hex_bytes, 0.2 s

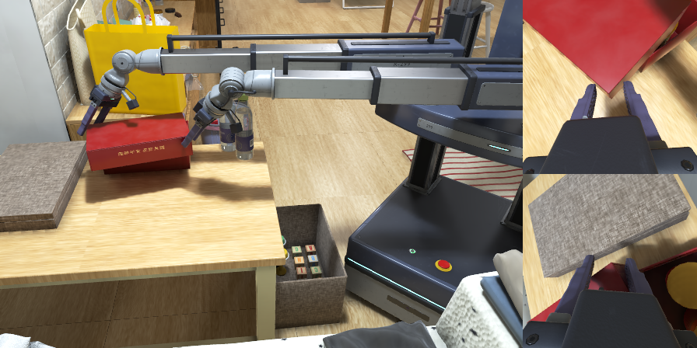R -513 606 1126, -56 80 -19, 31 42 85, 41. L -203 605 1071, -54 80 24, 44 2 90, 36. Camera 770, 0 56 83, 100 0 0

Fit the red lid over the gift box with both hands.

91F99A7BE7B884B88E8548B28F388078E810879970
